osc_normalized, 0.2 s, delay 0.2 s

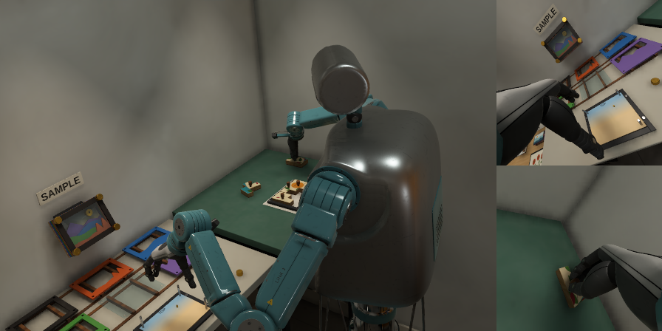R 480 -633 903, 0 0 -100, 35 -94 0, 7, tips 15 35 125, 24 55 126, 6 59 126. L 441 324 1008, 0 0 -100, -100 0 0, 96, tips 15 12 123, 21 -106 124, 4 -106 125. Base. Camera -232 1079 1787, 43 -79 -44, -90 -43 -11

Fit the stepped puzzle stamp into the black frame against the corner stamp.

[0.000, 0.000, 0.050, 0.000, 0.000, 0.000, 1.00, 0.000, 0.000, 0.000, 0.000, 0.000, 0.000, 0.000, 0.000, 0.000, 0.000, 0.000, 0.000, 0.000, 0.000, 0.000, -1.00, 0.000, 0.000, 0.000, 0.000, 0.000, 0.000, 0.000, 0.000, 0.000, 0.000, 0.000, 0.000]
